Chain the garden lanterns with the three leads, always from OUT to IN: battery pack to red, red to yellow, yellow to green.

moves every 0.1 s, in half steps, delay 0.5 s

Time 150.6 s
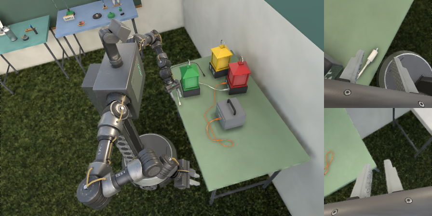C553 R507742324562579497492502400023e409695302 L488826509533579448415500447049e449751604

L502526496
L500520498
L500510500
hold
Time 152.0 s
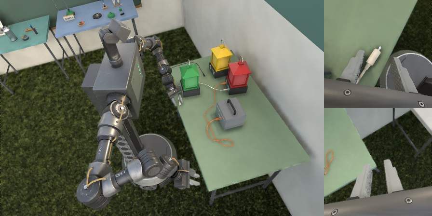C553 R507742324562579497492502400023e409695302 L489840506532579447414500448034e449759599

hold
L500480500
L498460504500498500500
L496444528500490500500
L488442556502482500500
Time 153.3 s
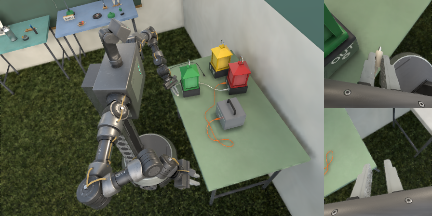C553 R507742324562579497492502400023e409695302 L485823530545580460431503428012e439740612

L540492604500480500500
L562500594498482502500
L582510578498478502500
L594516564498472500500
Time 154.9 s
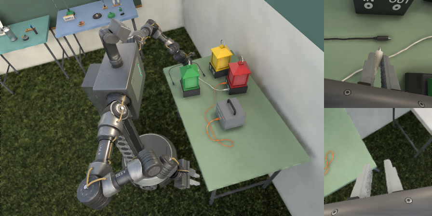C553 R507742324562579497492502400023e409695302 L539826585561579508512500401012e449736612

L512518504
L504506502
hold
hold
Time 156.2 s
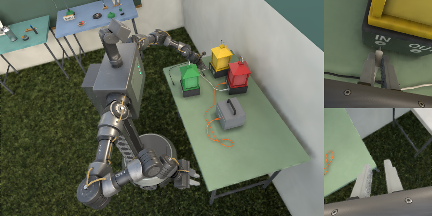C553 R507742324562579497492502400023e409695302 L556832592560579515524500403012e461747602

L524502506
L522502506
hold
hold
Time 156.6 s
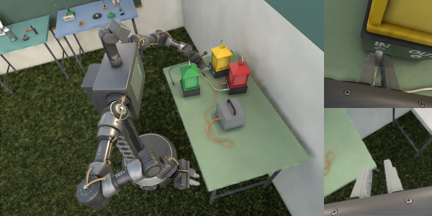C553 R507742323562579497492502400023e409695302 L558832593559579515524500403012e463748600

hold
L512500504
L506500502
L500498500
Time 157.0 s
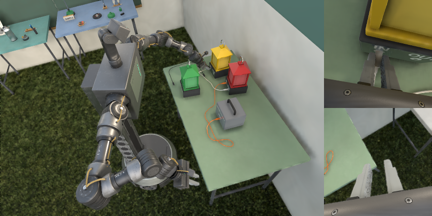C553 R507742323562578497492502400023e409695302 L559832593559580514524500403012e465748600

L496498498
hold
hold
hold
L498498498500500500512
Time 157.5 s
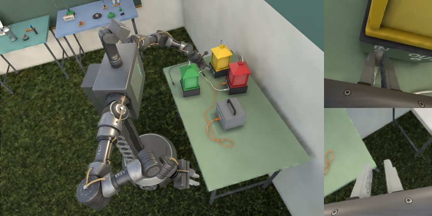C553 R507742324562579497492502400023e409695302 L559832593559579515524500403012e464748600

hold
L496498498
hold
hold
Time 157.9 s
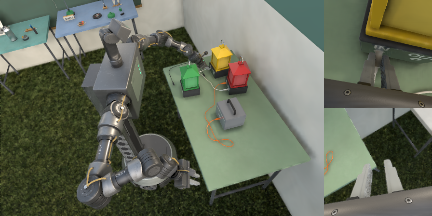C553 R507742324562579497492502400023e409695302 L559832593560579515524500403012e464748600

hold
L494492498
L482476496
L472464494500504500500
L468462490500510498500
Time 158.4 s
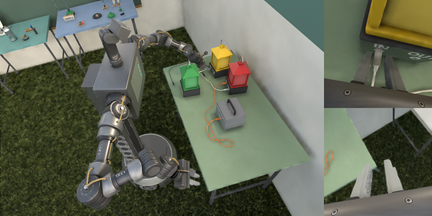C553 R507742324562579497492502400023e409695302 L559832593560579515524500403024e463748601

L476470490498518496504
L488484492498528496500
L496498492496536496500
L498502492496538494500
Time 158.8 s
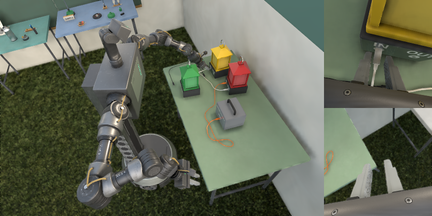C553 R508743324562579497492502400023e409695302 L557829592560579515524500403024e461745603

L498502492496538494500
L496500492498538496500
L496500492498540496500
L496500492498540496500
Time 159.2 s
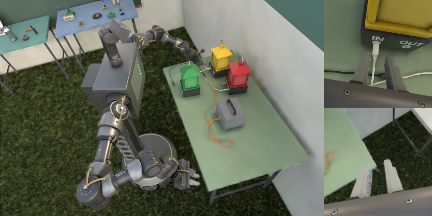C553 R507742324562579497492502400023e409695302 L553824590563577505510499400028e456740608

L496502492498538498500
L496500494500538500500
L496500494500538500500
L496502494500540500500
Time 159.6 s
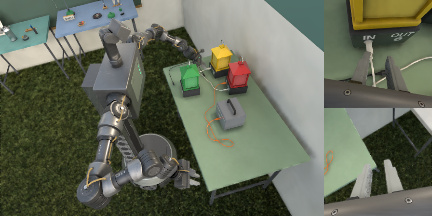C553 R507742324562579497492502400023e409695302 L552825589565575487483497401028e455738609

L496502492500540502500
L496500494502538502500
L494500494502538502500
L490502494504538502500
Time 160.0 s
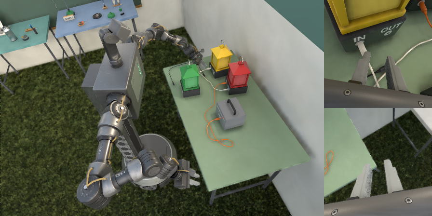C553 R507742324562579497492502400023e409695302 L551825587558574467454497411028e458738608

L490500494506538502500
L488500492508538504500
L488500490510536504500
L488500490512532504500
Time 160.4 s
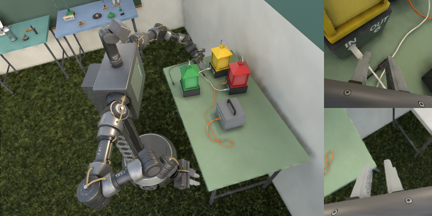C553 R507742324562579497492502400023e409695302 L550825586547575453432497426028e465737605

L488500494512526502500
L490500494508520502500
L492500498506514502500
hold
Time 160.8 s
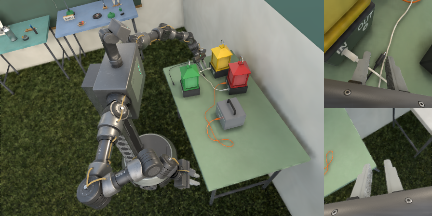C553 R507742324562579497492502400023e409695302 L548825585534577447417498444028e474735600

hold
hold
hold
L506516490498494500500
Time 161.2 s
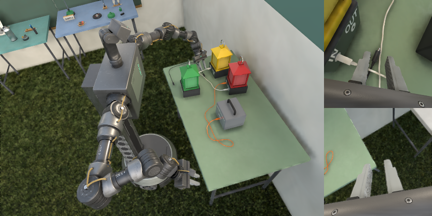C553 R507742324562579497492502400023e409695302 L546825583524582447409500459028e479733598

L512534482498488500500
L512544482500488500500
L510540490500492500500
L504536494
L502534498500498500500
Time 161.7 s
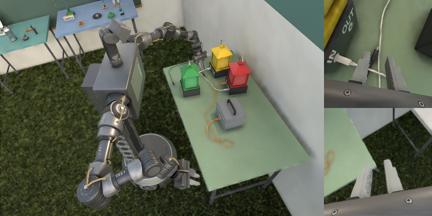C553 R507742324562579497492502400023e409695302 L546826583524582448409500459028e479733598

L502528500500496500500
L504522502500494500488
L510514502500486500500
L514506504502482500500
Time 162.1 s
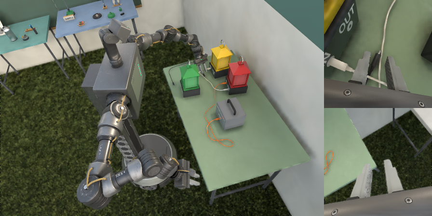C553 R507742324562579497492502400023e409695302 L548834580526582449411500454028e481739594

L514500502500480500500
L512500504500484498500
L508506502500490498500
L504510500
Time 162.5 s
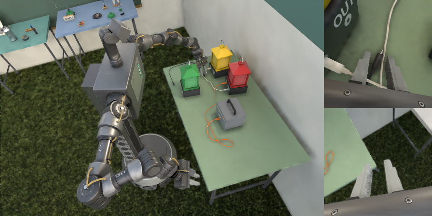C553 R507742324562579497492502400023e409695302 L549839580528582449413500451022e482743591

hold
hold
hold
hold
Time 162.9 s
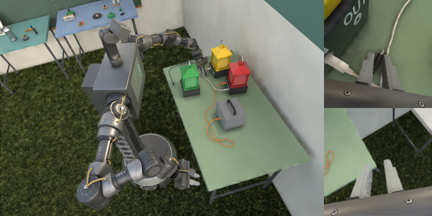C553 R507742324562579497492502400023e409695302 L551839581534582454420500441016e479744592

hold
L500506500500500502492
L500506500500500502492
L500506500500500500492
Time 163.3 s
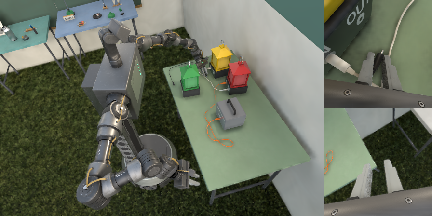C553 R507743323562579497492502400023e409695302 L551840581535582454420500440016e479744592

L500506500500500500494
L500506500500500500494
L500506500502500500494
hold
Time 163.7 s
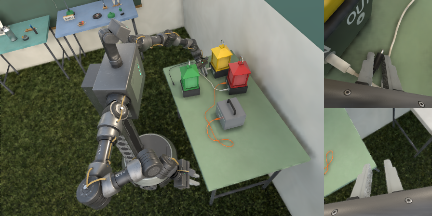C553 R507742323562579497492502400023e409695302 L551840581534582454420500440012e480744592

hold
L500486500
L500468500500498500500
L502456496496490502500
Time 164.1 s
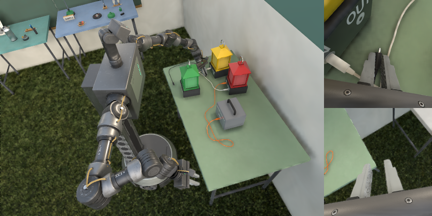C553 R507742323562579497492502400023e409695302 L551840581534582454420500440012e479744592

L500460492492480502500
L500472488490472502500
L500486486490466504500
L502494486488464504500
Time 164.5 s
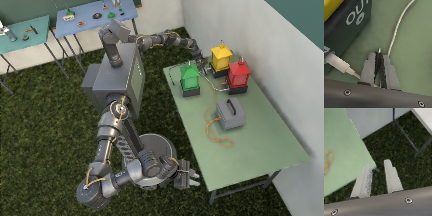C553 R507743323562579497492502400023e409696302 L551838581535582454420500440012e478742595

L502496488488464504500
L502496488488464502500
L500496488490464504500
L500496488490464504500
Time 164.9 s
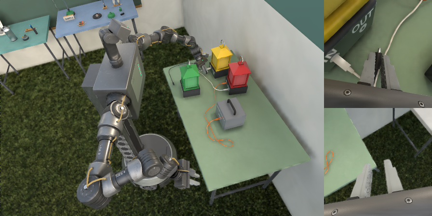C553 R507742324562579497492502400023e409695302 L552831579541580456432495427012e471740600

L500496490490464504500
L500498492488464502500
L500496494488464502500
L502496496488464504500
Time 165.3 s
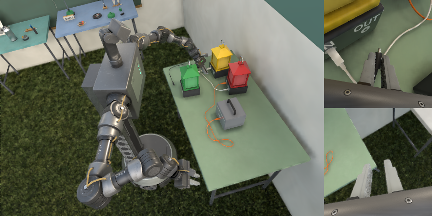C553 R507742324562579497492502400023e409695302 L552831577548578461450488414012e465742603

L502494498490464504500
L502496498490464504500
L500496500490464504500
L500496500490464504500
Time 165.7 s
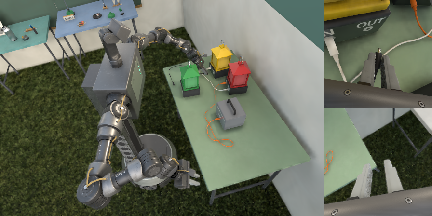C553 R507742324562579497492502400023e409695302 L552830574556577469476479405012e460744604

L502496500490466504500
L508502498490470502500
L512510498492478502500
L518522496496488502500
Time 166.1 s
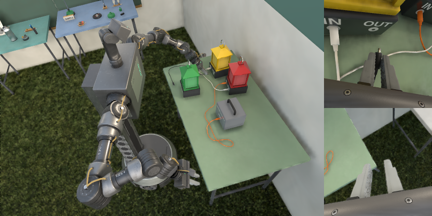C553 R507742324562579497492502400023e409695302 L552829574561576478501472404012e458745605

L522524496
L516518498
hold
hold
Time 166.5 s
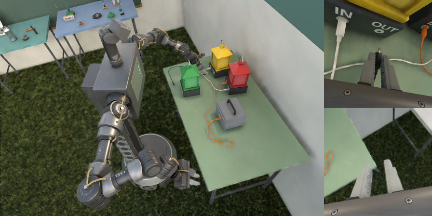C553 R507742324562579497492502400023e409695302 L554829574563577486521466408012e457747604

hold
hold
L512498504500498500500
L524496510
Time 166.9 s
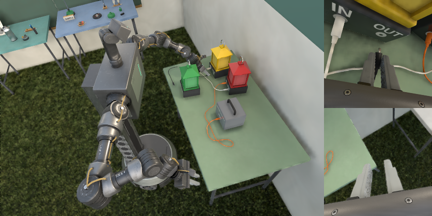C553 R507743324562579497492502400023e409695302 L557833574562577486523465409012e460750601

L528496510
L522498508
L518498506
L516498506
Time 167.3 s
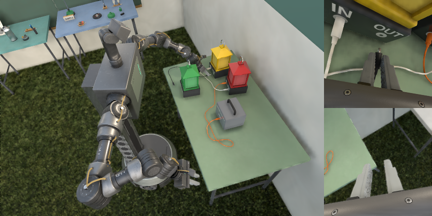C553 R507742324562579497492502400023e409695302 L557833574563577487523466409012e460750600

L516500504
L518502504
L522502506
L526502506
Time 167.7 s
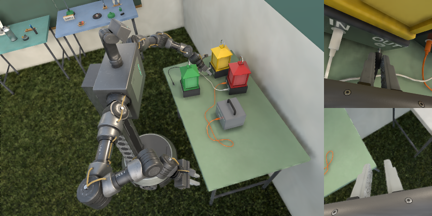C553 R507743324562579497492502400023e409695302 L562832575563577487523465409012e464751598

hold
L522500506
hold
L516500504502498496500
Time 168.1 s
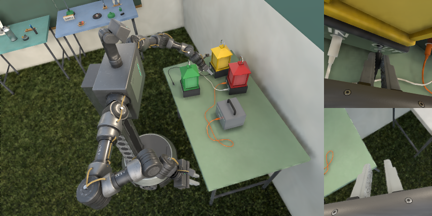C553 R507742323562578497492502400023e409695302 L563832576562577487523466409012e466751597

hold
hold
hold
L512500502
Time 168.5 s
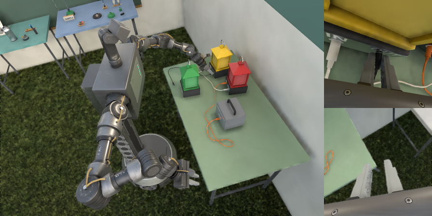C553 R507742323562578497492502400023e409695302 L564833576561578486523466409012e467751596

L506498502
L502498500
L498498498
L496498498
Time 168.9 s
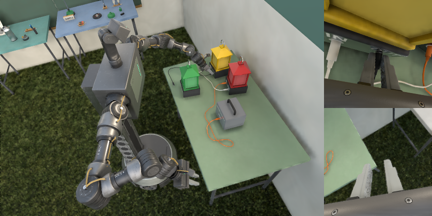C553 R507742323562578497492502400023e409695302 L564833576561578487523466409012e467751596

hold
hold
L496498498500500500512
hold
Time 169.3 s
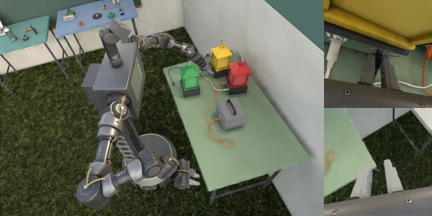C553 R507742324562579497492502400023e409695302 L564833576562577487524466409012e466751597

hold
hold
L498496500
L488484502
L474470506500502500500
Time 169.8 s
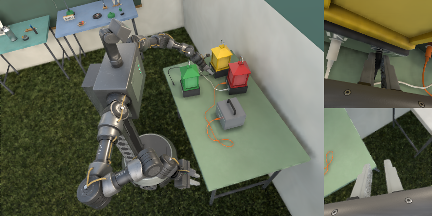C553 R507742324562579497492502400023e409695302 L564833576563577488524466409018e466751597

L458456508500506500500
L448450508502510498526
L440452504504520496500
L434462500506530494500
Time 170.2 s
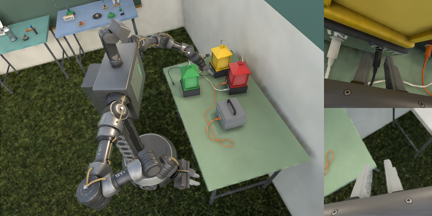C553 R507742324562579497492502400023e409695302 L564832576563577488524466409024e465750598

L432478496508538494500
L432492492508538494500
L434500488508540494500
L436502488506538494500
